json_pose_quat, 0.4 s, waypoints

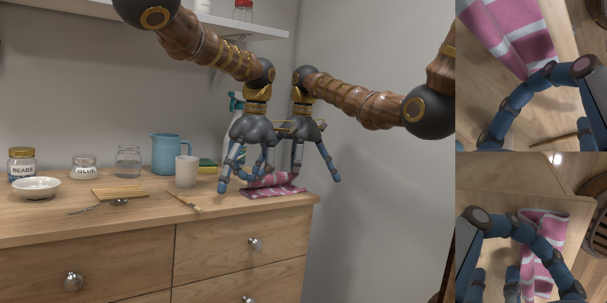R 628 -318 43, 0 0 -100, -78 63 0, 0, tips 0 -7 163, 127 0 172, 0 10 162, -115 0 177. L 606 -131 43, 1 0 -100, -93 -36 -1, 0, tips 0 8 163, 115 0 177, 0 -9 163, -116 0 177. Camera -154 444 295, 82 -54 -18, -54 -84 9
{"right": {"position": [0.628, -0.318, 0.043], "rotation": [0.002, -0.430, 0.903, 0.001], "gripper": 0.000, "thumb": [0.000, -0.007, 0.163], "index": [0.127, 0.000, 0.172], "middle": [0.000, 0.010, 0.162], "ring": [-0.115, 0.000, 0.177]}, "left": {"position": [0.606, -0.131, 0.043], "rotation": [0.001, -0.826, 0.564, -0.004], "gripper": 0.000, "thumb": [0.000, 0.008, 0.163], "index": [0.115, 0.000, 0.177], "middle": [0.000, -0.009, 0.163], "ring": [-0.116, 0.000, 0.177]}}

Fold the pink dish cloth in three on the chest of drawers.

{"right": {"position": [0.602, -0.322, 0.023], "rotation": [-0.001, -0.429, 0.903, 0.002], "thumb": [0.000, -0.003, 0.158], "index": [0.129, 0.000, 0.171], "middle": [0.000, 0.002, 0.156], "ring": [-0.120, 0.000, 0.175]}, "left": {"position": [0.579, -0.134, 0.023], "rotation": [0.000, -0.826, 0.564, 0.000], "thumb": [0.000, 0.003, 0.158], "index": [0.120, 0.000, 0.175], "middle": [0.000, -0.001, 0.156], "ring": [-0.120, 0.000, 0.175]}}
